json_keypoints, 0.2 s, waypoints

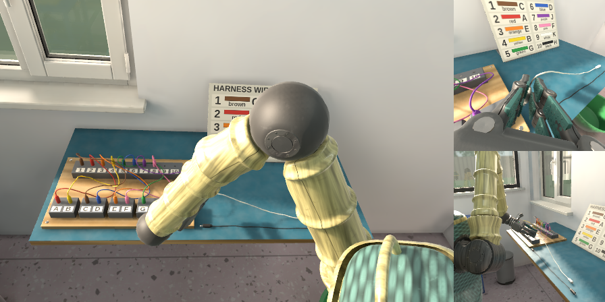R 576 -258 113, 8 -88 -46, -98 3 -22, 11. Base. Camera 203 246 931, 37 -62 -69, -81 -58 10
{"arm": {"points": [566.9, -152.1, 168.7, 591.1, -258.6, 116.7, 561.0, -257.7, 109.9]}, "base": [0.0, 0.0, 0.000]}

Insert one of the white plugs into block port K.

{"arm": {"points": [573.8, -126.3, 146.0, 604.6, -238.4, 114.5, 585.1, -241.2, 111.5]}, "base": [-0.2, 0.0, 0.000]}
